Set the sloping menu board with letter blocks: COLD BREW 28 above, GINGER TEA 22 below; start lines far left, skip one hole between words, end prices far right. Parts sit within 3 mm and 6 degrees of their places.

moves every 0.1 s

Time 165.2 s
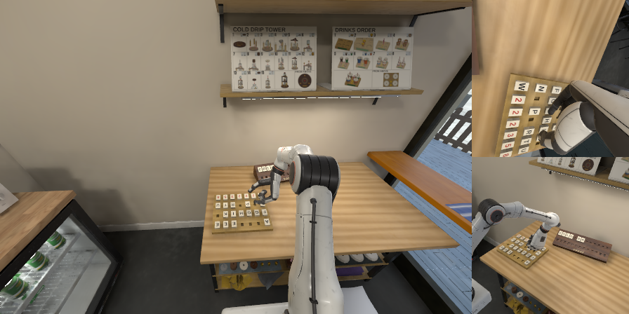C534 R525674407416554502545572448027t521533677i522600678m509562605r486557594l469556584e546565327

R472501471479519479500
R472502472480519477500
R471502472482520476500
R470503472484520475500
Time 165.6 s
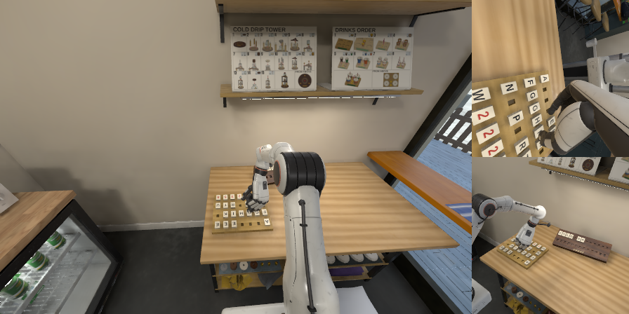C534 R513676394443582505540533415027t521533677i522600678m509562605r486557594l469556584e535561324

R470504472486520474500
R471506473488519473500
R473507475491518474500
R477509479493515478500
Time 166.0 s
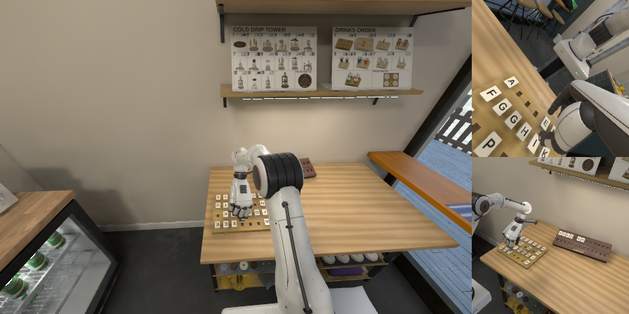C534 R503679382482598501520505402027t521533677i522600678m509562605r486557594l469556584e523563324

R482513483495512482500
R490515489498508489500
R496513495
R500508499
